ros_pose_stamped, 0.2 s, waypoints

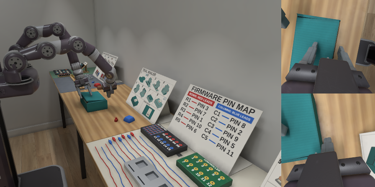R 588 -64 887, 7 48 -88, 100 2 8, 0. L 437 -10 891, 15 -47 -87, -99 -3 -15, 63. Base. Camera 168 -1397 1396, 43 84 -34, 89 -45 1
right_pose: {position: {x: 0.5878, y: -0.0644, z: 0.8867}, orientation: {x: -0.672, y: -0.698, z: -0.200, w: 0.146}}
right_gripper: {position: 0.0000}
left_pose: {position: {x: 0.4366, y: -0.0095, z: 0.8914}, orientation: {x: 0.682, y: -0.687, z: 0.225, w: 0.117}}
left_gripper: {position: 0.0629}
base: {forward: 0.0000, left: 0.0000, turn_left: 0.000}

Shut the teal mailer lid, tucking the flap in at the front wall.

right_pose: {position: {x: 0.5836, y: -0.1097, z: 0.9050}, orientation: {x: -0.703, y: -0.648, z: -0.231, w: 0.178}}
right_gripper: {position: 0.0001}
left_pose: {position: {x: 0.4351, y: -0.0095, z: 0.8829}, orientation: {x: 0.687, y: -0.684, z: 0.208, w: 0.133}}
left_gripper: {position: 0.0628}
base: {forward: -0.0001, left: 0.0001, turn_left: 0.000}
